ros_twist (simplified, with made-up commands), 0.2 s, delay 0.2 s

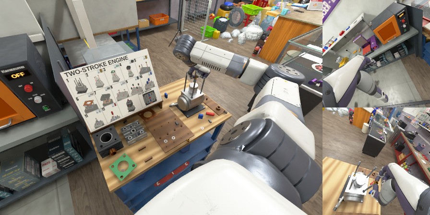R 419 -601 255, 13 -7 -99, -45 -89 1, 1, tips 17 34 106, 19 56 108, 7 44 63, -10 42 56, -22 42 51. L 394 467 516, 0 0 -100, -100 0 0, 96, tips 15 12 123, 21 -106 124, 4 -106 125, -13 -107 122, -28 -104 102. Base. Head -44 47. Camera 107 -55 686, 49 -48 -73, -70 -72 0

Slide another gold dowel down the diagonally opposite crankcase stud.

right_twist: {linear: {x: 0.000, y: 0.000, z: 0.000}, angular: {x: 0.00, y: 0.00, z: 0.00}}
right_gripper: {position: 0.000}
right_thumb: {thumb_x: 0.000, thumb_y: 0.000, thumb_z: 0.000}
right_index: {index_x: 0.000, index_y: 0.000, index_z: 0.000}
right_middle: {middle_x: 0.000, middle_y: 0.000, middle_z: 0.000}
right_ring: {ring_x: 0.000, ring_y: 0.000, ring_z: 0.000}
right_little: {little_x: 0.000, little_y: 0.000, little_z: 0.000}
left_twist: {linear: {x: 0.000, y: 0.000, z: 0.000}, angular: {x: 0.00, y: 0.00, z: 0.00}}
left_gripper: {position: 0.096}
left_thumb: {thumb_x: 0.000, thumb_y: 0.000, thumb_z: 0.000}
left_index: {index_x: 0.000, index_y: 0.000, index_z: 0.000}
left_middle: {middle_x: 0.000, middle_y: 0.000, middle_z: 0.000}
left_ring: {ring_x: 0.000, ring_y: 0.000, ring_z: 0.000}
left_little: {little_x: 0.000, little_y: 0.000, little_z: 0.000}
cmd_vel: {linear: {x: 0.000, y: 0.000}, angular: {z: 0.00}}
head: {pan: 0.00, tilt: 0.00}
